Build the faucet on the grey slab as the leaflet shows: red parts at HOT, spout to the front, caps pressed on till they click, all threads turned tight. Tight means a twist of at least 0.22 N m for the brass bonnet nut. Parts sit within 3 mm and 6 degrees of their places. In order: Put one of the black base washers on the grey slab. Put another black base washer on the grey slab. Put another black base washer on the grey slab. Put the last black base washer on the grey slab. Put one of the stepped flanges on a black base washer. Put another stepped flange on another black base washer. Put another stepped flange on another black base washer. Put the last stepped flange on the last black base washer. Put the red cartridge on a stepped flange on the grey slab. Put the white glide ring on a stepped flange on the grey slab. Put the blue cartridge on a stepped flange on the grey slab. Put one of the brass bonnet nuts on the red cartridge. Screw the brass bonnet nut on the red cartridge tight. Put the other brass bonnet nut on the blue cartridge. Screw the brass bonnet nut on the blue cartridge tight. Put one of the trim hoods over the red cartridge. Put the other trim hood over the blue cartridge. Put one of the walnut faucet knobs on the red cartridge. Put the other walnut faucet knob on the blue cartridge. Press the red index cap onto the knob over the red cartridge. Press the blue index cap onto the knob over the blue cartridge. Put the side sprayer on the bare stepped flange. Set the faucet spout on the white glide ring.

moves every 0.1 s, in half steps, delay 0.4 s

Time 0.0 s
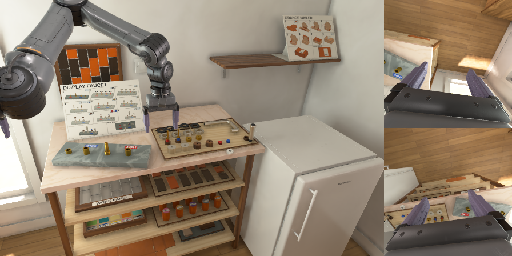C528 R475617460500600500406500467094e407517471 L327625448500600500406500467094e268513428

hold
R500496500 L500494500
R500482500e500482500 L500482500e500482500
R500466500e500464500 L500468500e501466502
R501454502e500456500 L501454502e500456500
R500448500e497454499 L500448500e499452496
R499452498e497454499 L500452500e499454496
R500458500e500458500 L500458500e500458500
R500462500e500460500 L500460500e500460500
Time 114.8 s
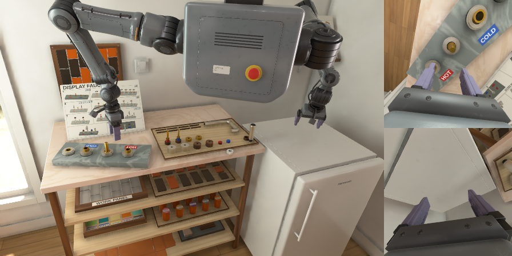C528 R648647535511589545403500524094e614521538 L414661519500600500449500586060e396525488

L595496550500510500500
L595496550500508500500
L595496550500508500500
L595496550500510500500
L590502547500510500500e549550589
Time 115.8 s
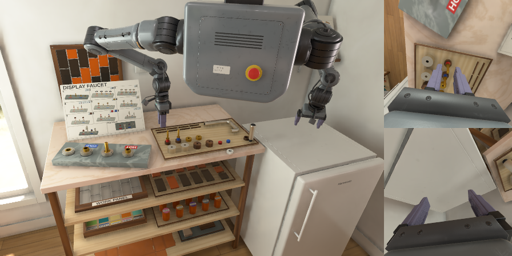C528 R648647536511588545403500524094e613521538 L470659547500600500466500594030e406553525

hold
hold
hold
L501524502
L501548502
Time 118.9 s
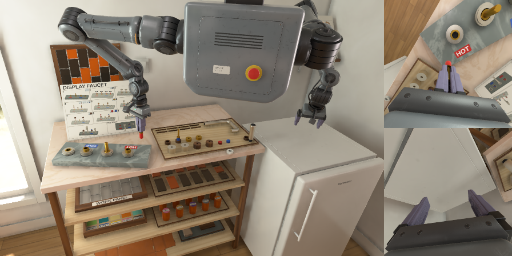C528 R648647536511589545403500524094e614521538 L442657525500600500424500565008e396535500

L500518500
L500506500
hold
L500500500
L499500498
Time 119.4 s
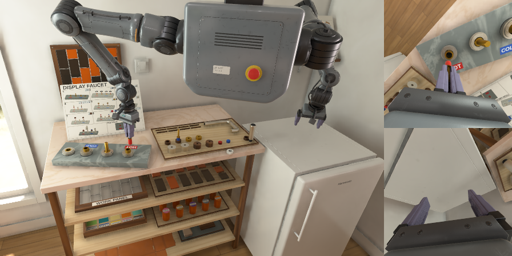C528 R648647535511589545403500524094e614521538 L432660517500600500416500555008e396528491

L491502486
L483508476
L487516481
L494520489
L499512498
L499504498
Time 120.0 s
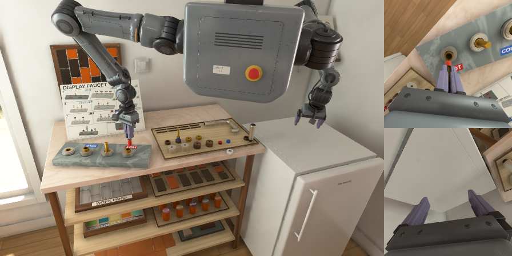C528 R648647536511588545403500524094e614521538 L432661517500600500416500555008e396528492

hold
hold
L501500502
hold
L501502502
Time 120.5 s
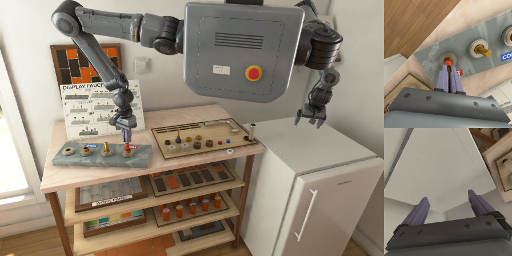C528 R648647536511589545403500524094e614521538 L429664513500600500416500555008e396529493

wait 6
L500504500
L500508500
L500510500
L500510500
L499510498
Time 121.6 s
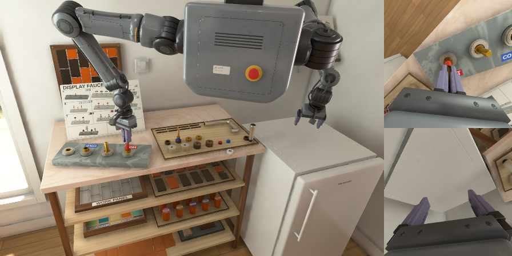C528 R648647536511589545403500524094e614521538 L429665513500600500416500555008e396530493

L499510498
L500510500
L500510500
L500510500
L499510498
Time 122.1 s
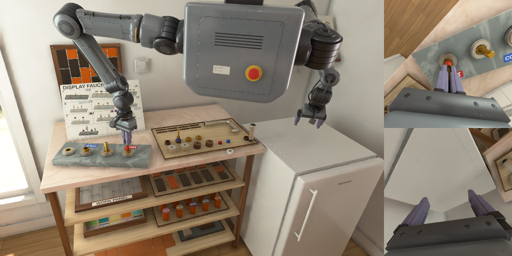C528 R648647536511588545403500524094e614521538 L429667513500600500416500555008e396532495

L500510500
L500510500
L500510500
L500510500
L500508500
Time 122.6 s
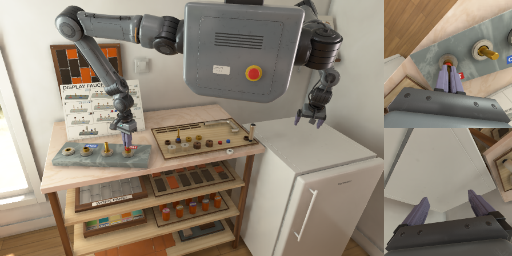C528 R648647536511588545403500524094e614521538 L429670513500600500416500555008e396534497

L500500500
hold
hold
hold
hold
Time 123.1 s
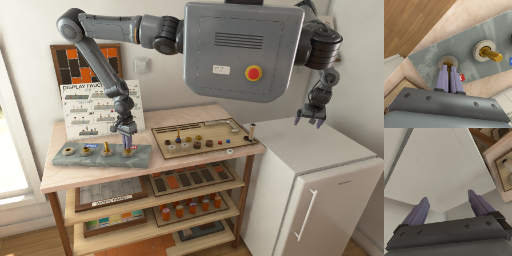C528 R648647536511588545403500524094e614521538 L429673513500600500416500555008e396536499

hold
L500500500500500500514
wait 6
L500482500
L500456500
L508444504500510500500
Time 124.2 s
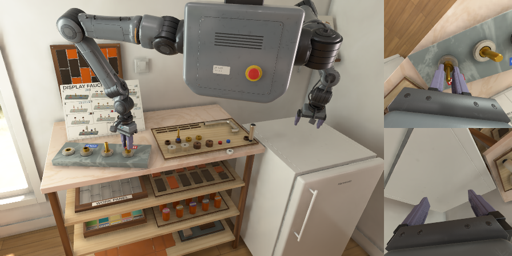C528 R648647536511588545403500524094e614521538 L429673513500600500416500555022e396536499

L520444508500524500524
L542460517500532500500
L563484525500534500500
L575498529500536500500
L576502531500536500500
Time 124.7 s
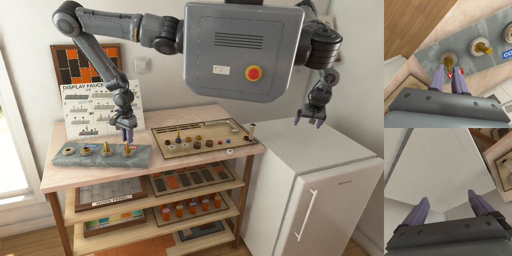C528 R648647536511589545403500524094e614521538 L430665514500600500418500557022e396530494

L576502531500536500500
L576502531500536500500
L576502531500536500500
L575502529500536500500
L577502527498536501500
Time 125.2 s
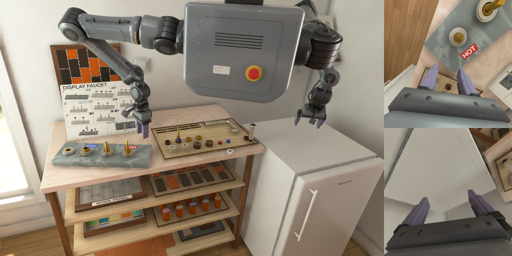C528 R648647536511589545403500524094e614521538 L449660521500600500444500583046e396536501

L578502524498536501500
L580502523500536500500e554554579
L579502520500536500500e561548579
L578502518500536500500e569546574
L579502515500536500500
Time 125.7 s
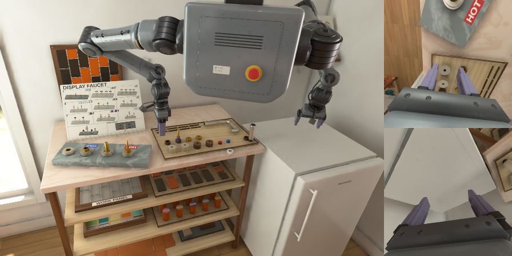C528 R648647536511588545403500524094e613521538 L470660529500600500477500597046e403553520

L580502513500536500500
L582502510500536500500e587522570
L583502508500536500500e597502575
L580502506500536500500e602492569
L581502502500536500500e604484564
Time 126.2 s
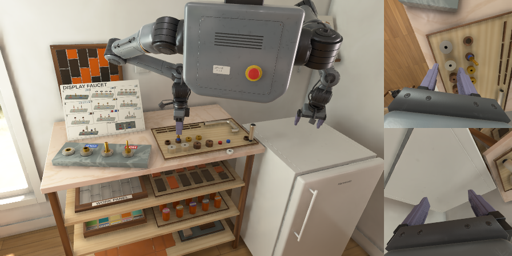C528 R648647536511588545403500524094e613521538 L493660534500600500512500599046e421567540

L580502498500536500500e608478556
L580502498500536500500e605484540
L582502498500534500500e601490529
L583502497500534500500e599482525
L582504498500536500500e596488514
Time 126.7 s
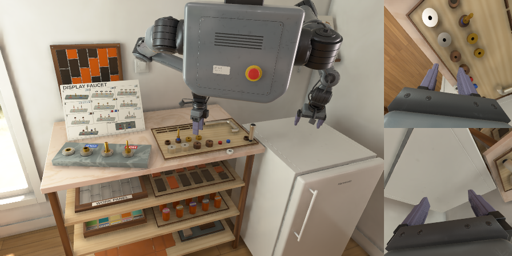C528 R648647536511589545403500524094e613521538 L516661536500600500546500589046e448568559

L580508498500536500500e586498504
L577518497500536500500e579508496
L571532499499536498500e571514491
L562546502499536498500e561520486
L548560505500534500500e543538479
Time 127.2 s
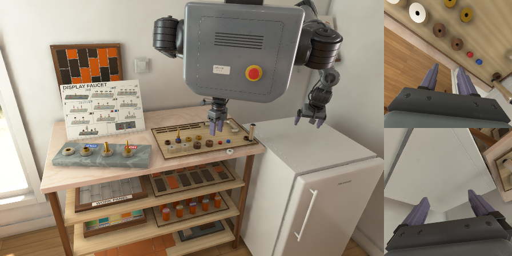C528 R648647536511588545403500524094e613521538 L536662535500600500571500571046e477564567

L535566505500532500500
L522562501500522500500
L511550502
L503530503501502497500
L501510502
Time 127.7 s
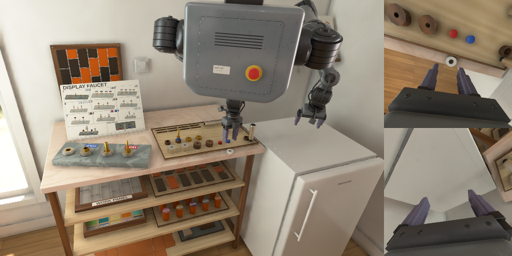C528 R648646536511588545403500524094e613521538 L555673536500600500591500542046e496569564

L500500500
hold
hold
L498510501
L498524501
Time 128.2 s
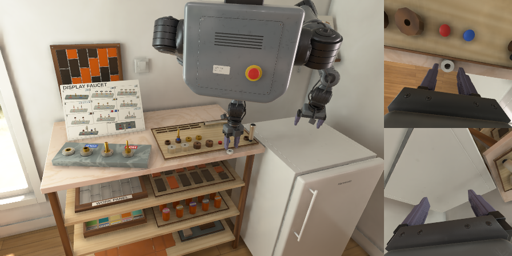C528 R648647536511588545403500524094e614521538 L558684536500600500595500533046e499575560

L499530498
L500526500500500500460
L500518500500500500460
L500508500500500500460
hold
L501500502500500500490
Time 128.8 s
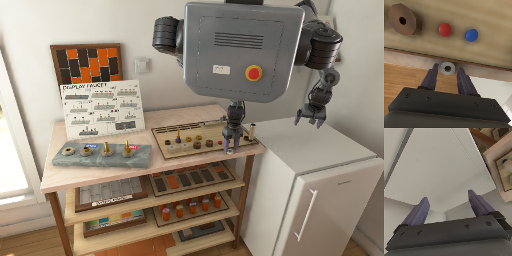C528 R648647536511589545403500524094e614521538 L557687536500600500594500533046e500578559

L500500500500500500490
L500500500500500500490
hold
hold
hold
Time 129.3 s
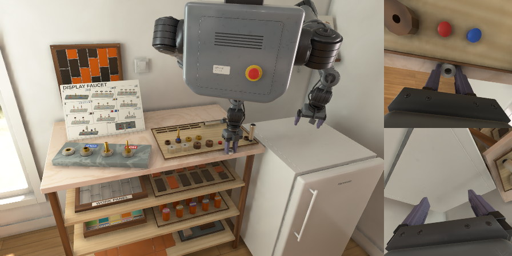C528 R648647536511589545403500524094e614521538 L558690536500600500595500533034e500579558

hold
L497474499500496500500
L493446498500492500500
L483424499500486500500
L474410498500480500500e467454528
L459408497499478503500
L442416498499476503500
L422438499500476500500
L406460503500476500500
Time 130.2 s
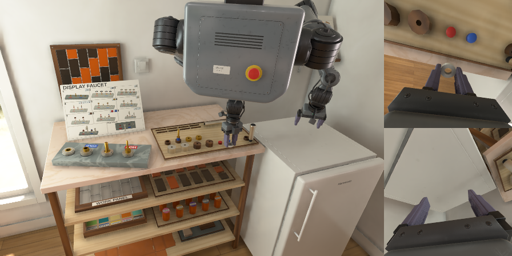C528 R648647536511588545403500524094e614521538 L555677536501600500591499541034e496574562

L396480504499476503500
L394494505498478501500e391482491
L394498505500478500500
L392498505500476500500
L394500505500476500500
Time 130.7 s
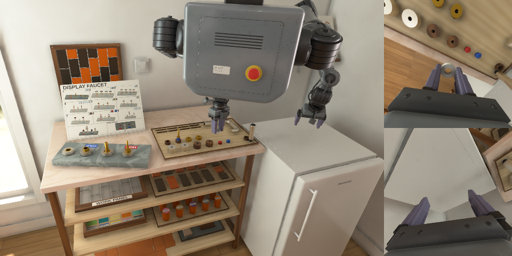C528 R648647536511589545403500524094e614521538 L535659536501600500580499560034e477564567

L392498501500476500500
L393498496499478503500
L394498494498478501500e390468425
L394498492500476500500
L394498487500476500500
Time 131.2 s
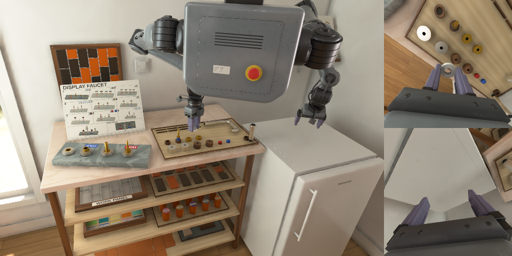C528 R648647536511588545403500524094e614521538 L508659537501600500566499575034e444559560

L395500483500476500500
L396498480500476500500
L397498476500478500500
L397498472501478502500
L398498467501476502500
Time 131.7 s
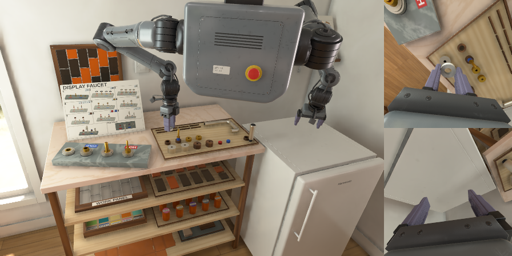C528 R648647536511589545403500524094e614521538 L475658535500600500545500589034e413552537

L400498467502476499500e476464369
L399498465500476500500e488468379
L401498464500476500500e498472395
L401498464500476500500e506472405
L401500464500478500500
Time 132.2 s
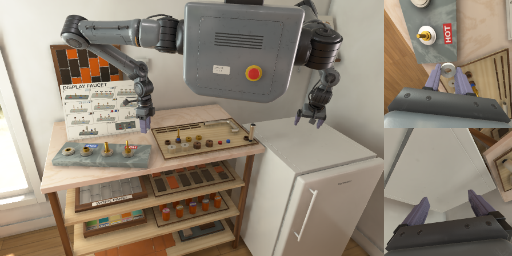C528 R648647536511589545403500524094e614521538 L449657528500600500526500596034e396542501

L410502465500480500500
L423506471501482502500
L451518481501488502500
L478528493
L494520500
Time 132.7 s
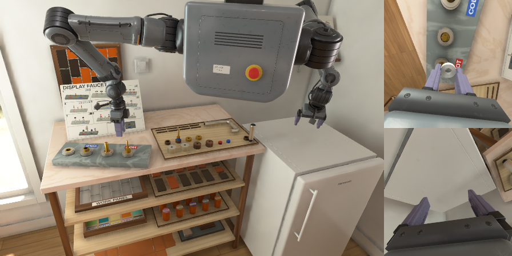C528 R648647536511589545403500524094e614521538 L419657517500600500502500600034e396533473

hold
hold
L502500499
hold
hold
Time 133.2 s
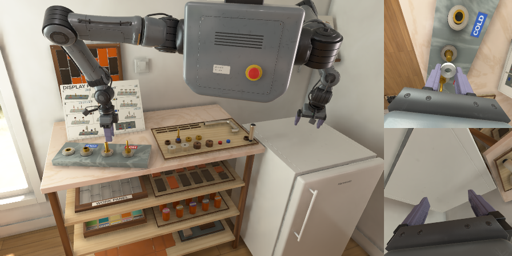C528 R648647536511588545403500524094e614521538 L409662514500600500495500600034e397532470

L483504499e501504496
L468510498499500498500e500506500
L474516498e499508503
L489518499e498512511
L498514501
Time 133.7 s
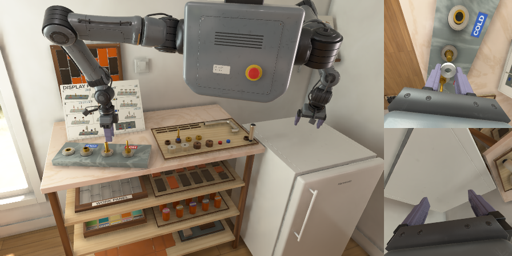C528 R648647536511588545403500524094e614521538 L409662514500600500495500600034e397532470

hold
hold
hold
hold
L503502501
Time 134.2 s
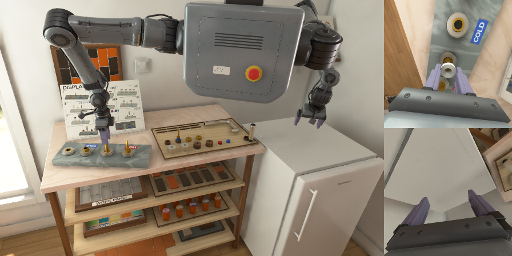C528 R648647536511589545403500524094e613521538 L405665513500600500495500600034e396534471

hold
hold
hold
L499500498
L499502498
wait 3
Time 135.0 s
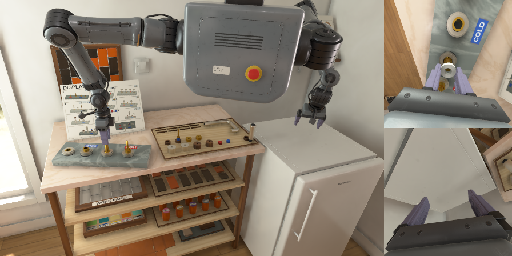C528 R648647536511589545403500524094e613521538 L405666514500600500495500600034e396534471

L500502500
L500506500
L500510500
L500510500
L500510500
L500510500
L500510500
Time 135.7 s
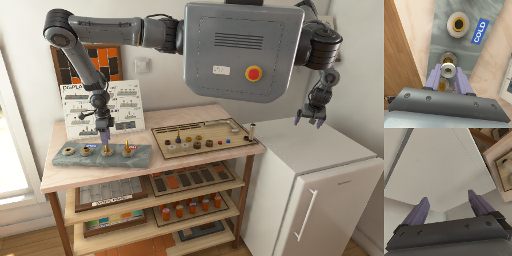C528 R648647536511589545403500524094e613521538 L405667513500600500495500600034e396535472

L500510500
L500510500
L500510500
L500510500e498496520
L500510500e498494524
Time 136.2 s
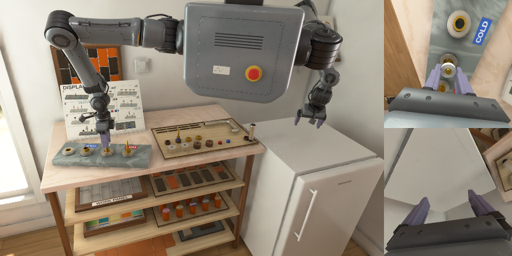C528 R648647536511589545403500524094e613521538 L405670513500600500495500600034e396536474

L500510500e498500524
L500510500e499500522
L500510500e499500522
L500510500e499500522
L498510501e500500523
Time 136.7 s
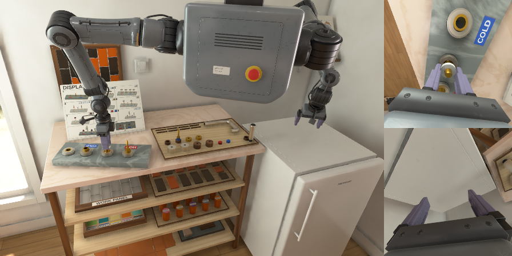C528 R648647536511589545403500524094e613521538 L405672513500600500495500600034e395536479

L500510500e500500523
L500510500e500502519
L500510500e501502521
L500510500e501504521
L500510500e501504515
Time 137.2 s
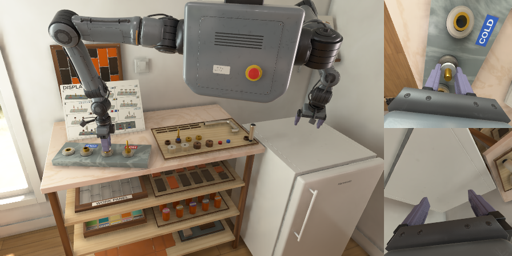C528 R648647536511588545403500524094e614521538 L404675513500600500495500600034e395536485

L500508500e501506515
L500500500
hold
hold
hold
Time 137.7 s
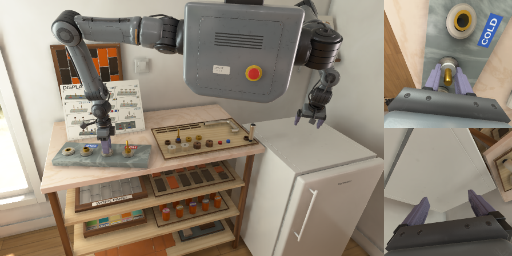C528 R648647536511588545403500524094e614521538 L405678513500600500495500600034e395537490

hold
hold
L502500499500500500510
hold
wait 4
L500498500
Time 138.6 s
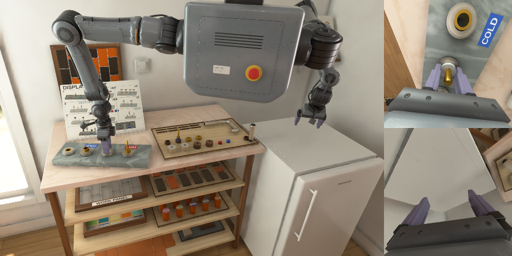C528 R648647536511589545403500524094e614521538 L405678513500600500495500600034e395537491

L500478500
L500452500500500500486e501464466
L508430504e503452454
L521416512e507452440
L549432526500502500500
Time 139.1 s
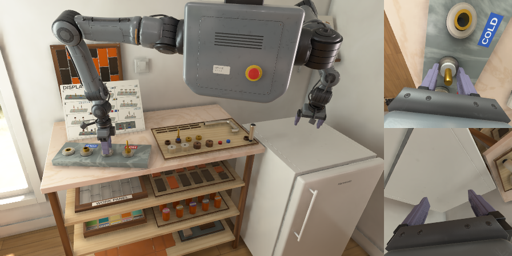C528 R648647536511588545403500524094e614521538 L405678513500600500495500600044e395537491

L579460539
L597482549500502500500
L600492551
L597496549500502500500
L597496549
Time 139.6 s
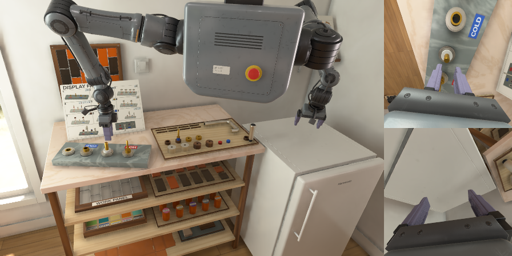C528 R648647535511589545403500524094e614521538 L410660516500600500495500600030e396526479

L599496549500502500500
L597496549500504500500
L597498549
L597498549
L597496549500502500500
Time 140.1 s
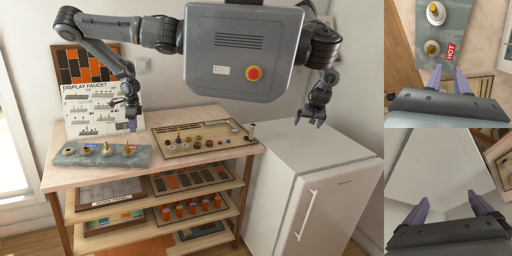C528 R648647536511589545403500524094e613521538 L434657528500600500497500600030e396535495

L596496547e559542605
L598498547500502500500e567534604
L595502550500502500500
L579522539
L556544527
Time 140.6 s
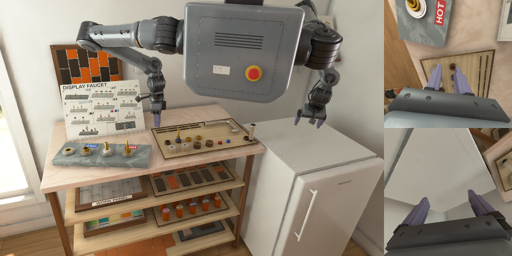C528 R648647536511588545403500524094e613521538 L465656543500600500500500600030e404550522

L530552513
L510548503500502500500
L500528500
L497510499
hold
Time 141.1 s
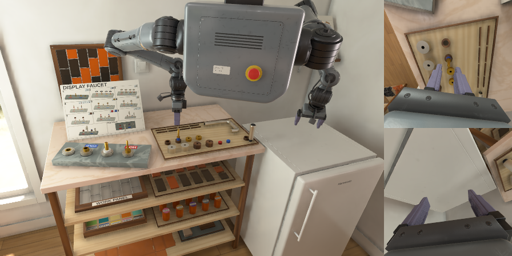C528 R648647536511588545403500524094e613521538 L488661555500600500501500600030e422559545

hold
L500524500
L500546500
L499550498
L500540500
